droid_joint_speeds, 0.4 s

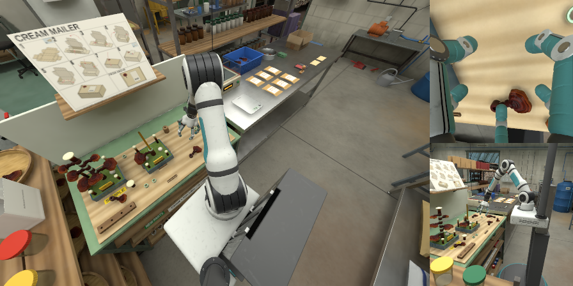R joints 32 36 106 29 39 110, 549 -213 112, 20 24 -95, -94 -23 -25, 98, tips 0 -57 147, 54 -18 147, 34 46 147, -33 46 146, -54 -18 147. Torso joints 720. Base. Camera -9 131 856, 39 -43 -81, -74 -67 0

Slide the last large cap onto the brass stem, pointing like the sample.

[0.20, 0.23, -0.27, -0.73, -0.05, 0.97, 0.38, 0.000, 0.000, 0.000, 0.000, 0.000, 0.000, 0.000, 0.000, 0.000, 0.000, 0.000, 0.000, 0.000, 0.000, 0.000, 0.000, 0.000, 0.000, 0.000]
